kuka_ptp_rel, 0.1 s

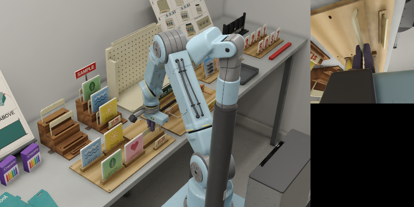R joints 23 39 -5 113 -2 33 49, 484 -209 925, 0 0 -100, -100 0 0, 4. Torso joints 583. Base. Camera -451 921 2017, 52 -65 -55, -78 -63 1

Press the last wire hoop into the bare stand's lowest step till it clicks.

PTP_REL {A1 -0.35, A2 -0.94, A3 -0.28, A4 -0.53, A5 -0.59, A6 1.79, A7 -0.22}
GRIP(0.0)
